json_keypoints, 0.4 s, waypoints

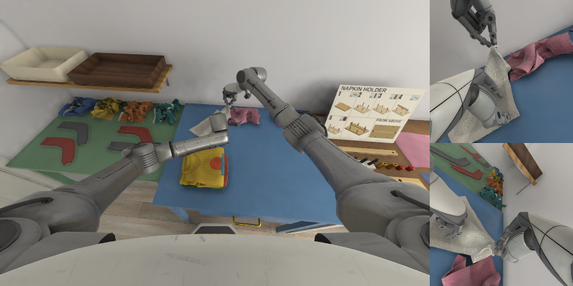R 820 -84 906, 17 -1 -98, 39 92 6, 0, tips 17 43 134, 19 60 135, 7 49 68, -11 46 60. L 694 -46 798, 5 -13 -99, -99 -12 -4, 22, tips 14 -25 134, 17 -78 135, 7 -47 81, -11 -43 72. Base. Head 0 54. Camera 130 -1 1456, 58 0 -81, 0 -100 0
{"right": {"points": [798.8, -82.1, 1023.7, 815.7, -93.0, 905.0, 823.5, -74.6, 906.1], "thumb": [17.3, 43.0, 133.7], "index": [18.9, 59.5, 134.8], "middle": [7.0, 48.6, 67.6], "ring": [-10.7, 46.1, 60.4]}, "left": {"points": [687.9, -30.4, 917.2, 673.3, -48.8, 797.6, 714.8, -43.7, 799.1], "thumb": [14.3, -24.6, 133.9], "index": [16.6, -77.9, 135.3], "middle": [7.1, -47.4, 80.6], "ring": [-10.7, -43.5, 71.7]}, "base": [0.0, 0.0, 0.000], "head": [0.001, 0.943]}

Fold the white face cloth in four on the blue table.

{"right": {"points": [799.2, -82.1, 1023.4, 816.1, -93.0, 904.7, 823.8, -74.5, 905.8], "thumb": [18.2, 58.4, 127.9], "index": [20.6, 45.2, 128.7], "middle": [6.9, 48.2, 68.0], "ring": [-10.7, 45.9, 60.6]}, "left": {"points": [690.1, -29.9, 913.3, 683.8, -47.1, 794.0, 709.0, -44.1, 794.9], "thumb": [15.8, -38.9, 131.2], "index": [18.2, -63.5, 132.3], "middle": [7.1, -47.4, 77.0], "ring": [-10.7, -43.5, 68.7]}, "base": [-0.1, 0.0, 0.000]}
